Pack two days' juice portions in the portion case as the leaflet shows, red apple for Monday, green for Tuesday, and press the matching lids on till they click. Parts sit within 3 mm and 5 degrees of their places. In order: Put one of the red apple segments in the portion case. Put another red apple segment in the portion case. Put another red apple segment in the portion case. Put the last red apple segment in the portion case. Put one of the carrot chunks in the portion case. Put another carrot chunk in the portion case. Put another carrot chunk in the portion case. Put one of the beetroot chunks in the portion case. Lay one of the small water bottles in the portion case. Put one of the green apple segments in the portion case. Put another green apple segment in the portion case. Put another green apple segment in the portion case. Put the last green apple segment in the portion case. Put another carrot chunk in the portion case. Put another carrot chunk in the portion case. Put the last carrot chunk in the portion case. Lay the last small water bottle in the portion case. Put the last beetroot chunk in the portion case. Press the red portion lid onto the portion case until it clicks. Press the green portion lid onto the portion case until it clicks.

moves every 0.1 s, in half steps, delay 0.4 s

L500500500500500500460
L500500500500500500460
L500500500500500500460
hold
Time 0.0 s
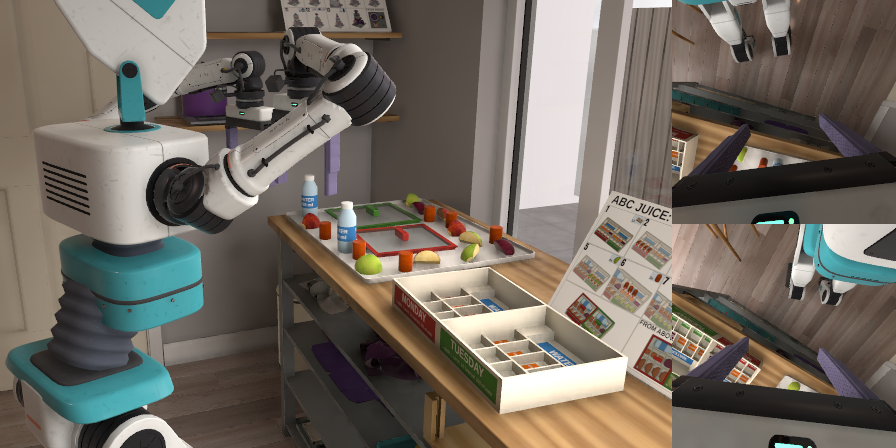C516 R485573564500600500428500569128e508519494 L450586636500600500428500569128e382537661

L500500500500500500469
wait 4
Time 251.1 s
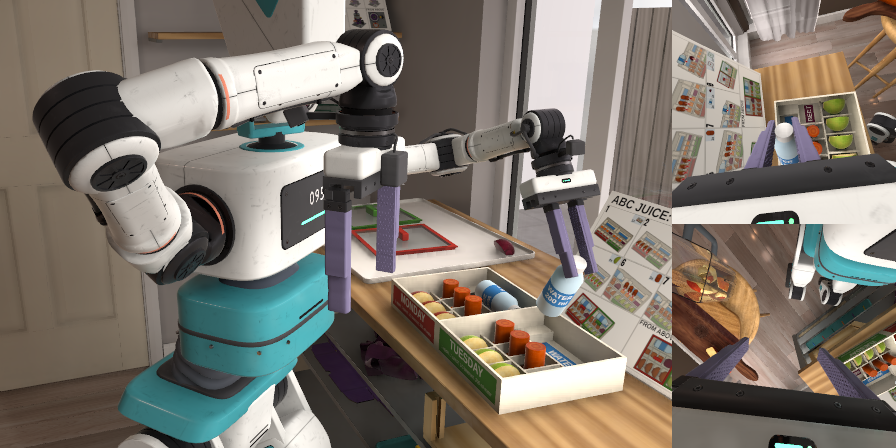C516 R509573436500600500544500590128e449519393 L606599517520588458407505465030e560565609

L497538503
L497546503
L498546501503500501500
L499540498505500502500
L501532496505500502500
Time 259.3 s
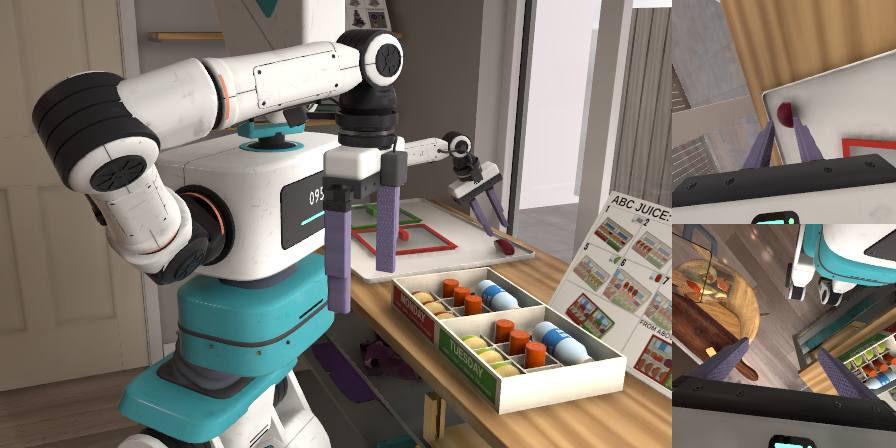C516 R509573437500600500544500590128e449519393 L608628670548587512416550479035e504578640

L504508501
L506512500499500498500
L509516501
L514526504
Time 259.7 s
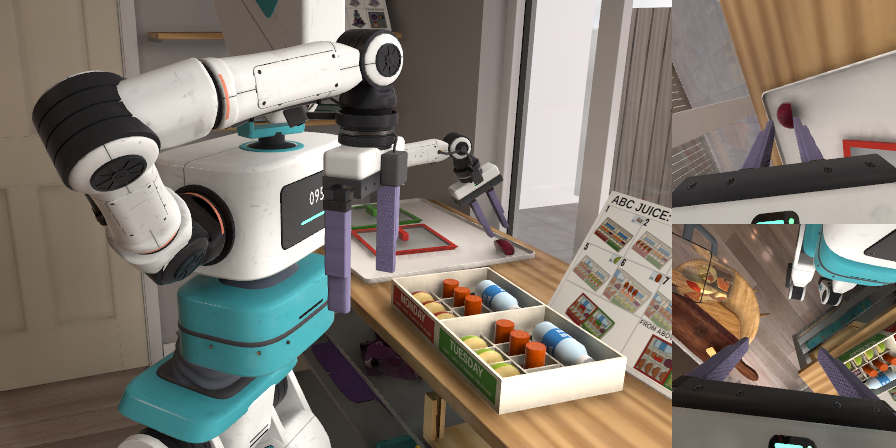C516 R509573437500600500544500590128e449519393 L608628670548587512416550479035e504578640

L521534506
L520534504
L516528503
L511520502
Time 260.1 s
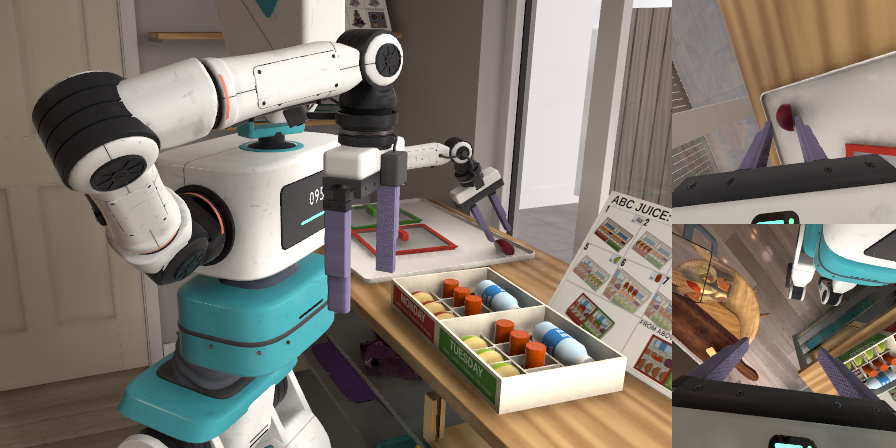C516 R509573437500600500544500590128e449519393 L610632670549586512416550479041e505579640

L507512502e508506497
hold
hold
L501504502500500500490
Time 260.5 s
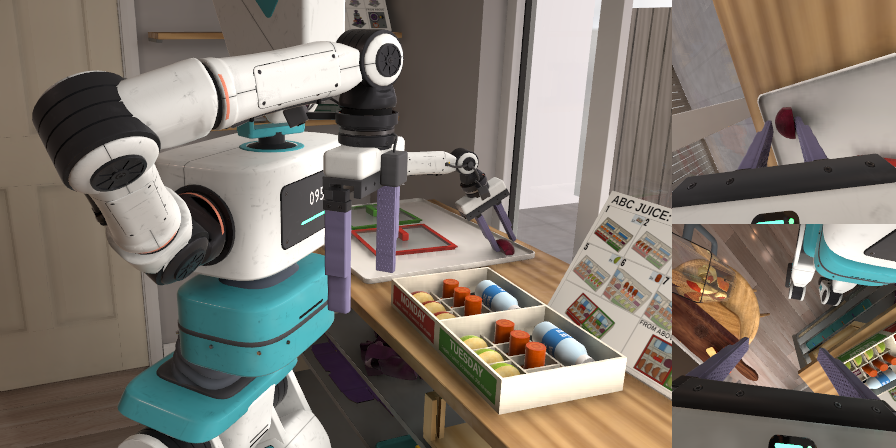C516 R509573437500600500544500590128e449519393 L614639671549586512416550479041e509578639

hold
hold
hold
hold
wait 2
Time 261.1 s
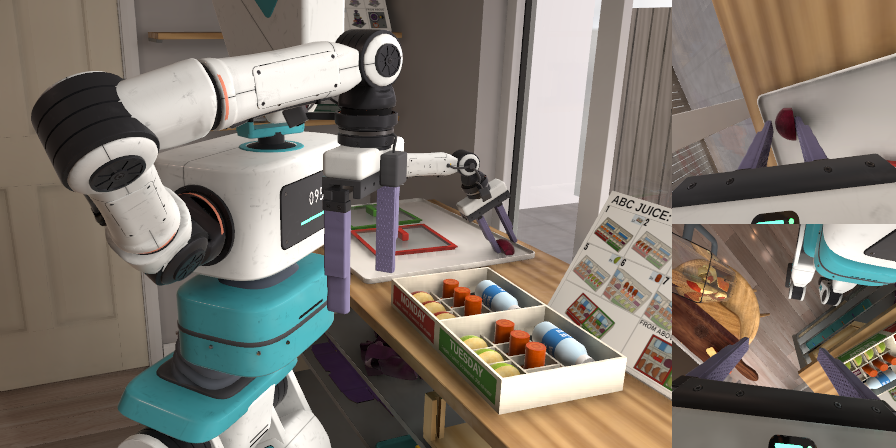C516 R509573436500600500544500590128e449519393 L614639671549587512416550479041e510578639

hold
L499494498
L499482498
L501452496
L501426489
L497408467e496494501
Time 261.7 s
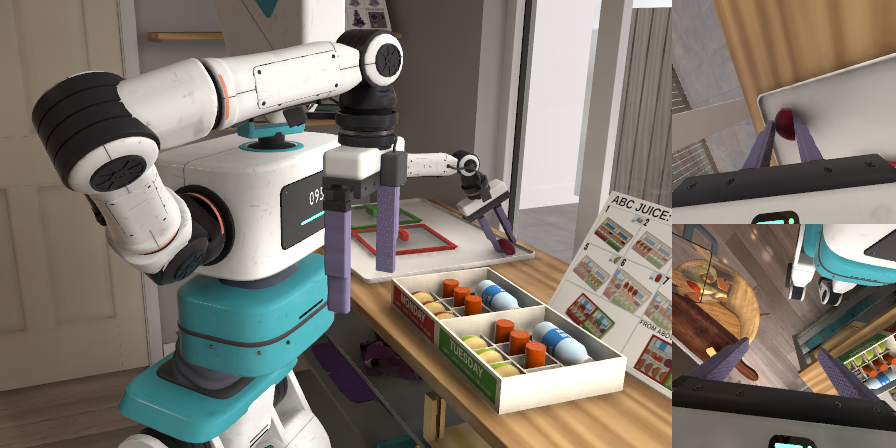C516 R509573436500600500544500590128e449519393 L614639671549586512416550479034e510578639

L494404439e490498501
L490424408500498500500e488500502
L486450384e488500502
L485470370e490500501
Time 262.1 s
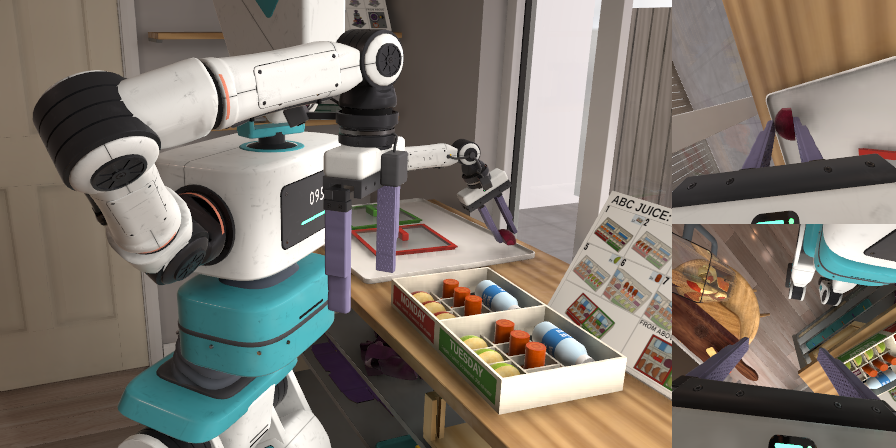C516 R509573437500600500544500590128e449519393 L614630670549586512416550479034e510576640

L486486365498498501500e500500500
L485492364e516494499
L484494362e525488498
L484496362498500501500e539484495
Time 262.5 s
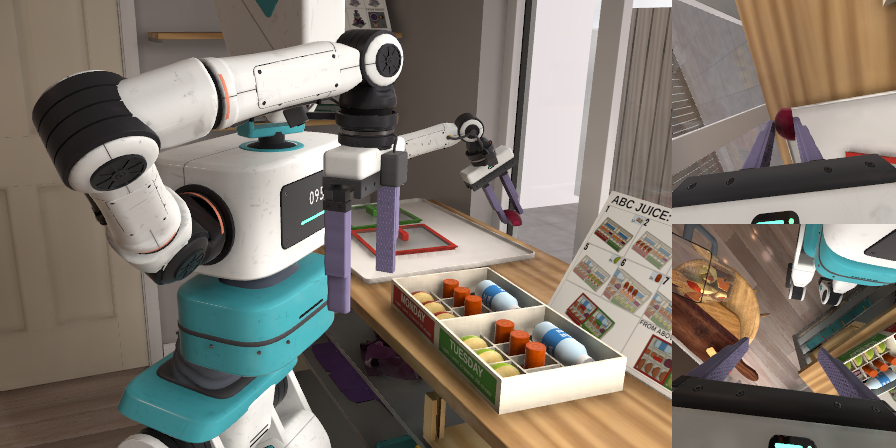C516 R509573436500600500544500590128e449518393 L612614655549586513416551479034e507576640

L484498362498498501500e551474493
L484500362e564468489
L484500362e578462480
L485500364498500501500
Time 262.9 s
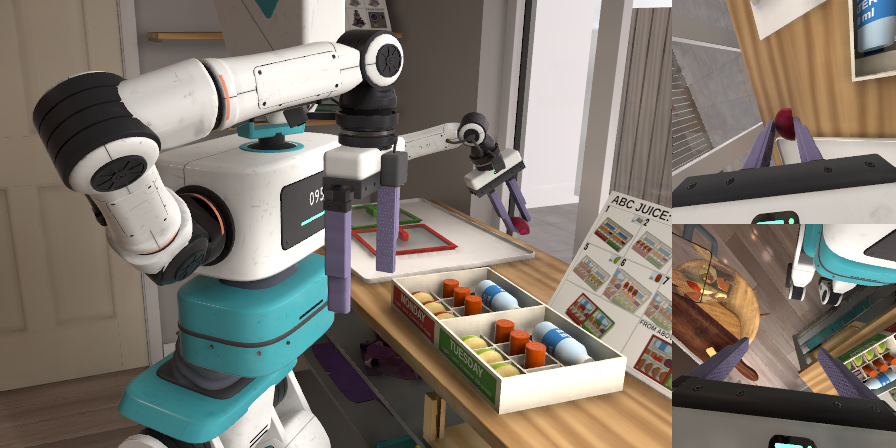C516 R509573437500600500544500590128e449519393 L608610622549586514417551478034e509575640

L485500364498498501500
L485502364
L484504366e603448425
L484504366498498501500e600448411
